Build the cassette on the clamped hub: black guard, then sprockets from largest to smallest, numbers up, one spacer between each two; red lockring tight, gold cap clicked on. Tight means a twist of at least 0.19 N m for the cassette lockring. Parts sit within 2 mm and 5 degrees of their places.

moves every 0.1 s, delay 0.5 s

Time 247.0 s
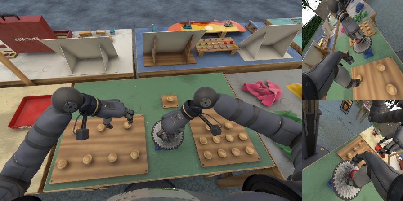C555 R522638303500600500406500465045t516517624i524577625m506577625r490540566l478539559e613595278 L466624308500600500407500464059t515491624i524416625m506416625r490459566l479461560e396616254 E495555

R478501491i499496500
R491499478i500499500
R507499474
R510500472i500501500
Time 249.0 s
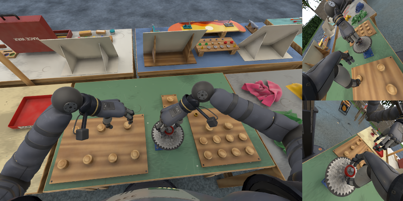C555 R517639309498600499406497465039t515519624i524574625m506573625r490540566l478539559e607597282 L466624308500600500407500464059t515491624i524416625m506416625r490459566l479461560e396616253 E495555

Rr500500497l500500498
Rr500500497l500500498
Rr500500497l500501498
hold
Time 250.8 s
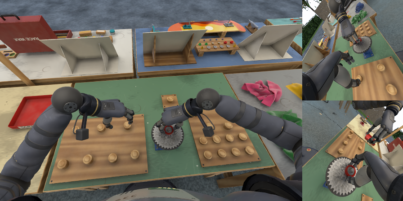C555 R516639308498600500400498501034t511522624i524571625m507571625r490542556l478542551e612597275 L466624308500600500407500464059t515491624i524416625m506416625r490459566l479461560e395616253 E495555

hold
Rt514525493i497489497
R499500500500501500500
R499500500500502500500t515525492m498489496
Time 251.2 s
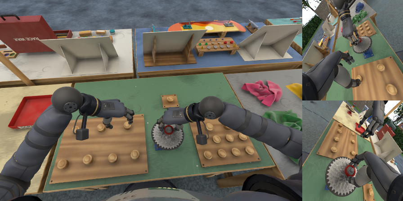C555 R517639309497600501404497529034t510522624i524571625m507572625r490543556l478541551e613599270 L466624308500600500407500464059t515491624i524416625m506416625r490459566l479461560e395616253 E495555

R499500499500507500500
R499500499500512500500t516526492
R498500498500509500500
Rt516525493i497487497m501493498
hold
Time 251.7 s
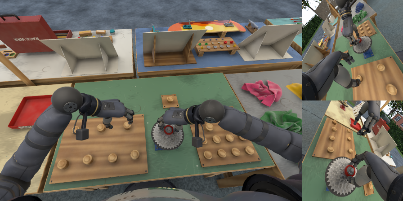C555 R517639309497600501407497535034t511522624i524571625m507571625r490543556l478541551e613600269 L466624308500600500407500464059t515491624i524416625m506416625r490459566l479461560e395616253 E495555

hold
R499499499500500500500
hold
hold
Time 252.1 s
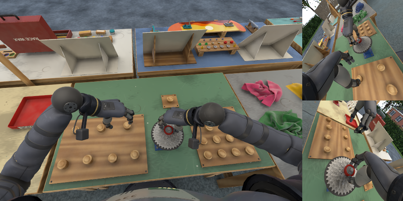C555 R517639309498600502411497545033t512523624i523573625m505568624r490543556l478541551e612601267 L466624308499600500407500464059t515491624i524416625m506416625r490459566l479461560e395616253 E495555

hold
Rt510521494i499488497m499496499
Rt504509498i500495499m500498499
Rt500499500i500501500m500501500
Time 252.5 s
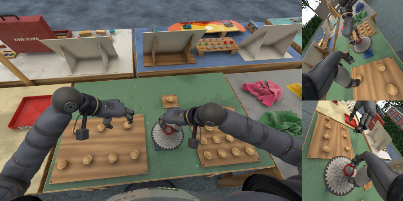C555 R517639310498600502411497545032t516523624i523573625m506567624r490543556l478541551e613601267 L466624308500600500407500464059t515491624i524416625m506416625r490459566l479461560e395616253 E495555

Rt500498500i500502500m501502500
R498500497t501498500i499503500m500503500
Rt502497500i500504500m500504500
Rt502493500i500505500m500509501r500499502l500499503
Ri501502500m500508501r500498506
Rt500497500i501501500r500499505l501498506
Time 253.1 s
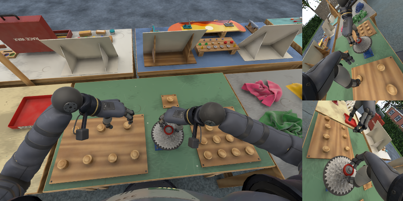C555 R517639310498600502411497546036t514520624i523574625m506568624r490543556l478541551e613601267 L466624308500600500407500464059t515491624i524416625m506416625r490459566l479461560e395616253 E495555

Rm500502501
Rr500500502l500500503
R499500499r500500502l500500502
R498500497499500500500t500501500r500500502
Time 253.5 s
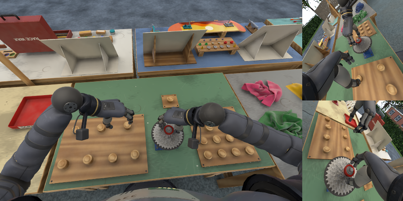C555 R517639309498600502411497546049t515514624i523579625m506577624r490541559l478541553e613601268 L466624308500600500407500464059t515491624i524416625m506416625r490459566l479461560e395616253 E495555

Rr500500502
Rl501500501
R500494499r500499501
R501485500t500503500i500498500m500497500r500499501
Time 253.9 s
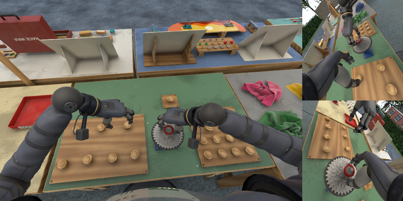C555 R517639309498600502411497546050t515514624i524579625m506579625r490541563l478539558e613601268 L466624308500600500407500464059t515491624i524416625m506416625r490459566l479461560e395616253 E495555

R508481507500496500500t500505500i500495500m500495500r500499501
R518482515500491500500m500495500
R528489523500488499500t499504500i500495500m500495500
R535497529500487499500t499504500i500496500m500496500
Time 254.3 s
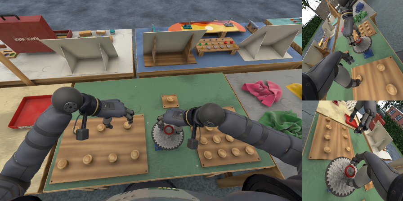C555 R516638308498600501411497546050t515514624i524579625m506579625r490541565l479539559e613601268 L466624308500600500407500464059t515491624i524416625m506416625r490459566l479461560e395616253 E495555

R536507531499486500500i500497500
R535515530499486500500t500501500i500499500
R533521528500486500500t501507499i500496500m500496499r500500499l500500499
R531526526501485499500t501500500i500501500m500499500r500500501l500500501
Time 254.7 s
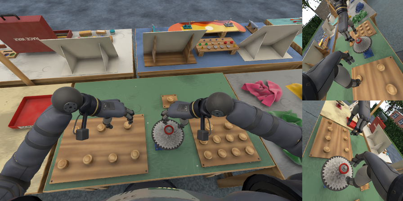C555 R524631315499600501406498535039t515519624i524574625m506573625r490540566l479539559e618592271 L466624308500600500407500464059t515491624i524416625m506416625r490459566l479461560e396616253 E495555

R529530525501485499500t501506499i500497499m500498499r500500499l500500499
R528532524500485499500t500498500i500501500m500502500r500500501l500500501
R527533523500485499500
R526533523500486499500t499497501
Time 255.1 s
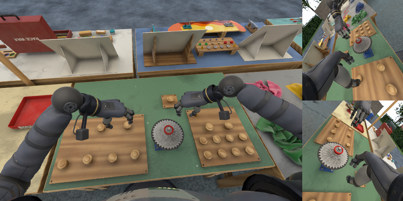C555 R539636328498600500401498514032t515523624i524570625m506570625r490540566l479539559e620587272 L466624308500600500407500464059t515491624i524416625m506416625r490459566l479461560e395616253 E495555

R524530520500487499500
R522527518501488499500
R517524514501491499500
R512521509500495499500
